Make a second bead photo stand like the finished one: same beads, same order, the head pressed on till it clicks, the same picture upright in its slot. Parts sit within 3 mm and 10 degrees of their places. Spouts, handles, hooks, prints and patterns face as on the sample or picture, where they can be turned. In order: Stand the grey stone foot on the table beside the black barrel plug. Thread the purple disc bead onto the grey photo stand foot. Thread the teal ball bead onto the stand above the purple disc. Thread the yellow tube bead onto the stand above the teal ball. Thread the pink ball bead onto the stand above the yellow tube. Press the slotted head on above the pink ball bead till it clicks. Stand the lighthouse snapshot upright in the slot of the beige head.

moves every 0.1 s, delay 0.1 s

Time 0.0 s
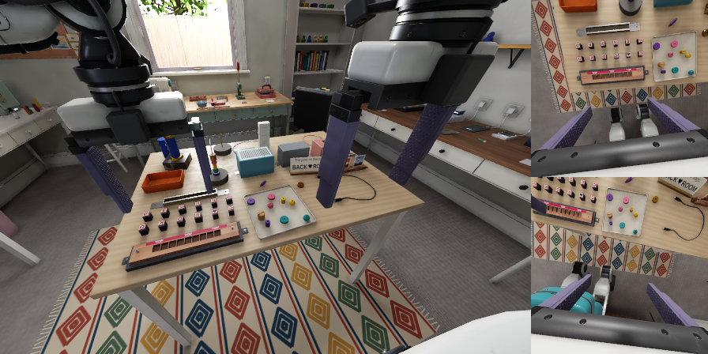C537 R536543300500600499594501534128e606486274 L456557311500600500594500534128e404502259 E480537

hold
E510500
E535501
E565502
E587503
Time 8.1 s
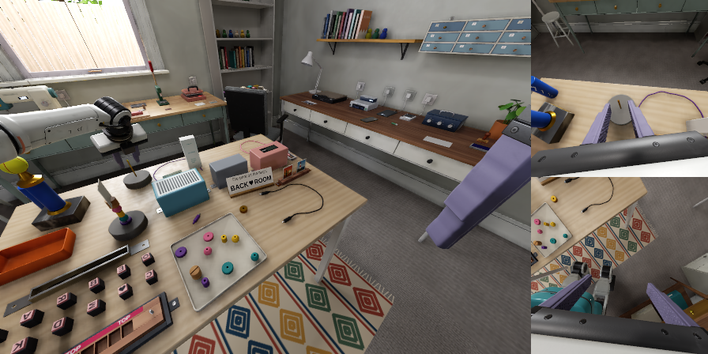C538 R564543276499600499599501489128e615485222 L371593392455581538565500576039e393529293 E506538

L493514506
L495511505
L496508504
hold
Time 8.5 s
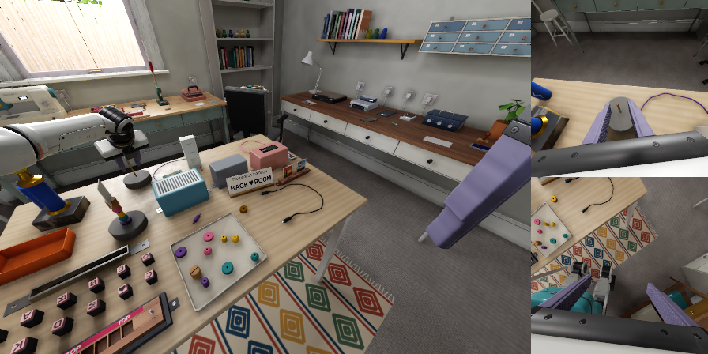C538 R564543276499600499599501489128e615485221 L368599395455581538565500576039e396534296 E506538

L499501500
hold
L499500500500500500460
hold
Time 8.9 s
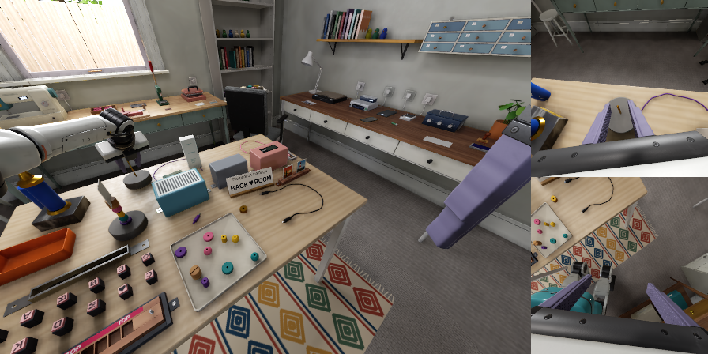C538 R564543276499600499599501489128e615485221 L368600395455581538565500576039e396534296 E506538

hold
L501500500
hold
hold
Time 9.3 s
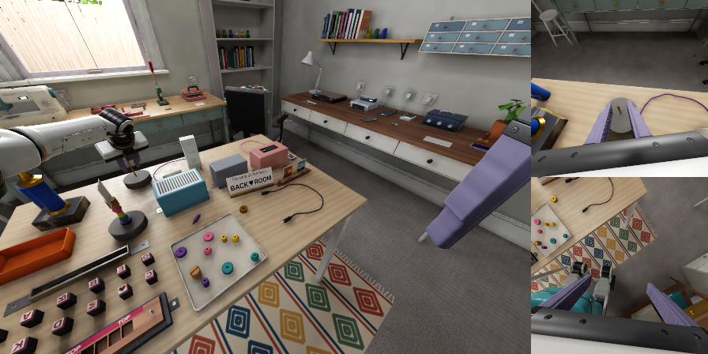C538 R564543276499600499599501489128e615485221 L368600395455581538565500576012e396534296 E506538

hold
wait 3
L500496500
L500491500
L500480500
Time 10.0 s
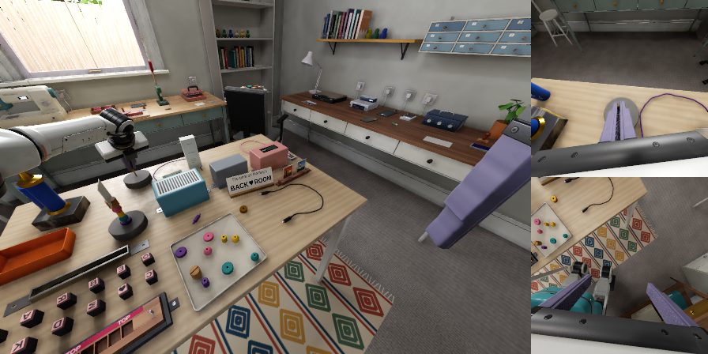C538 R564543276499600499599500489128e615485221 L368600395455581537565500576004e396533295 E506538

L501469501
L501459500
L503454499501501500500
L511453496501504500500
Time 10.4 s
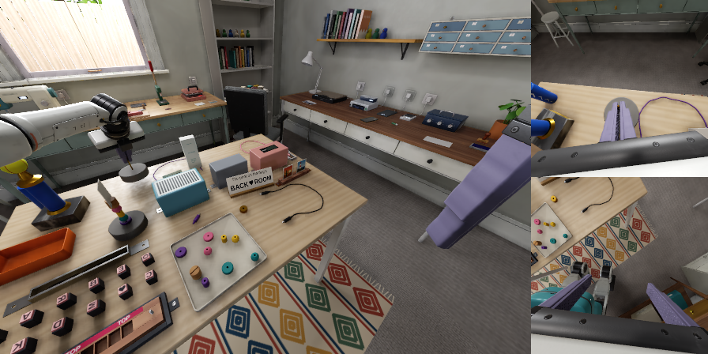C538 R564543276499600499599500489128e615485221 L368586395456581537565500576004e396527294 E506538

L521458493501507501500
L534471489501512501500
L545485485500515500500
L550494483500517500500e483492483
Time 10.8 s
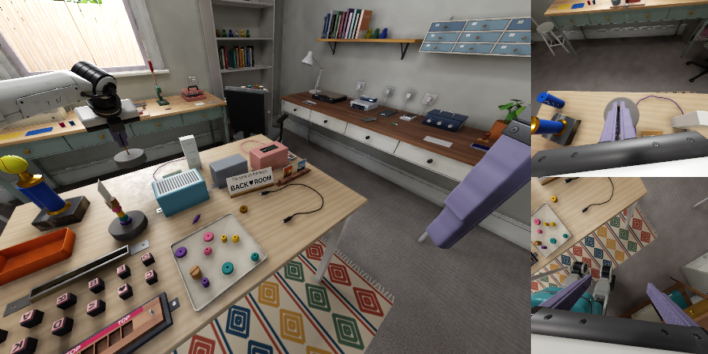C538 R564543276499600499599501489128e615485221 L379572391461581544575500566004e389521287 E506538

L551497483500518500500e486494485
L552498482500518500500e489497488
L552498483500518499500e492498491
L553498483500517499500
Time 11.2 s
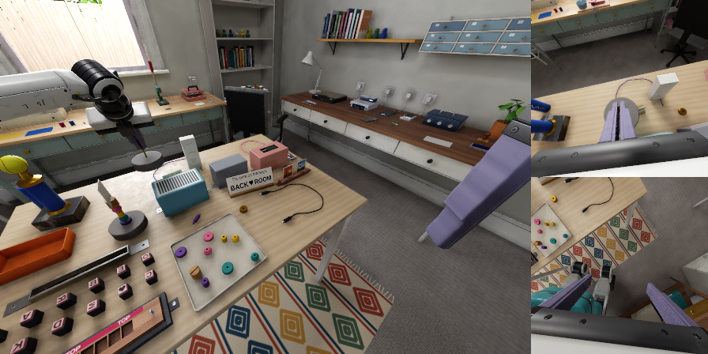C538 R564543276499600499599501489128e615485221 L401571384473581553590501544004e384519281 E506538

L553498482500517500500
L552498482500518500500
L552498482500518500500
L552499482500518500500
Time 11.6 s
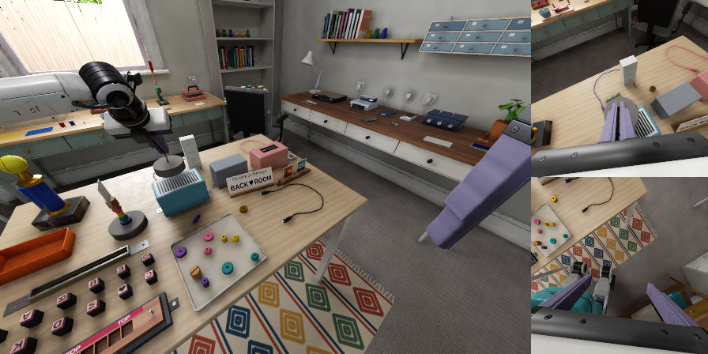C538 R564543276499600499599501489128e615485221 L424571376488581558598500519004e383519280 E506538

L553499481500518500500e504496503
L553498481500518500500e506494504
L552497481500517500500e508496507
L552498481500517500500e509496508
